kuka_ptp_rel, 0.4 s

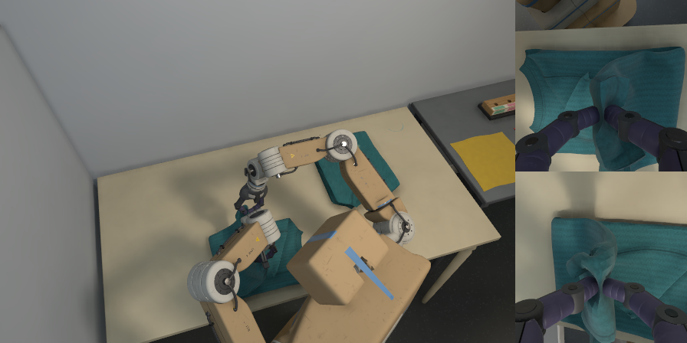R joints 127 12 -109 83 -68 31 -72, 462 -101 200, 12 19 -97, -52 -82 -23, 1, tips 0 -10 144, 0 7 143. L joints 138 -5 -104 97 -60 42 77, 306 -2 200, -2 -6 -100, 53 84 -6, 1, tips 0 10 144, 0 -8 144. Torso joints 403. Base. Camera -84 413 1409, 42 -44 -80, -75 -67 -3

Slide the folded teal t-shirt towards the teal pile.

R: PTP_REL {A1 -1.93, A2 5.74, A3 -1.94, A4 10.60, A5 2.41, A6 -5.04, A7 3.46}
R: GRIP(0.0)
L: PTP_REL {A1 -6.84, A2 -0.93, A3 1.54, A4 3.58, A5 4.30, A6 -8.55, A7 5.99}
L: GRIP(0.0)
